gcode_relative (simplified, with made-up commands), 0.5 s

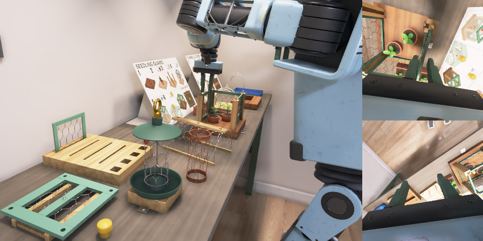R 330 -290 1122, 0 -1 -100, -1 100 -1, 66. L 502 4 1004, 0 1 -100, 92 39 0, 22. Base. Camera -199 844 1225, 67 -67 -32, -69 -72 4

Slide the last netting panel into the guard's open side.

T2 G91 G1 X8.7 Y81.0 Z34.3 A1.4 B-3.4 C0.5 S27.9
